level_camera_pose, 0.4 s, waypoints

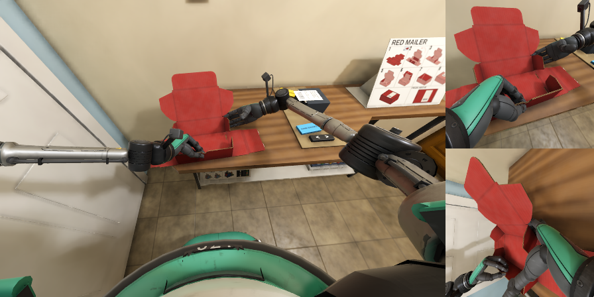R 27 415 439, -80 5 -60, -43 65 62, 96, tips 16 -36 106, 21 130 107, 4 131 108, -12 130 105, -31 126 81. L -76 454 305, 63 78 1, 12 -8 -99, 0, tips 15 -38 124, 20 -49 125, 4 -52 125, -13 -52 121, -28 -49 109. Base. Head -6 49. Camera 1327, 1 81 59, 100 -1 0
R507604360420505440457565562096t500500500i500500500m500500500r500500500l500500500 L481613326563578501512492401000t500500500i500500500m500500500r500500500l500500500 B500500500 E500500

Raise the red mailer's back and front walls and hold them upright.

R508606355426520435452552571096i500498501m500500499l500500499 L481614326563578501513491401000t502472487i499519490m500502499r500501500l502504498
